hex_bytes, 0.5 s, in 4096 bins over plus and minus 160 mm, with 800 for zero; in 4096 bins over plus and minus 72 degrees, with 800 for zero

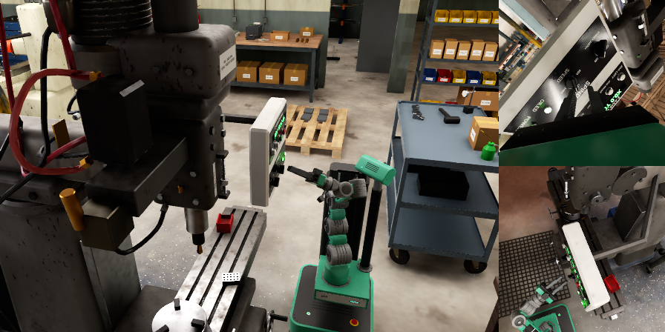R 174 889 1569, -91 -42 2, 20 -46 -87, 27. Camera 1321, -1 49 87, 100 2 0

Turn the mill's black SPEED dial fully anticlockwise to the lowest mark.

8FF76477A800800800C02
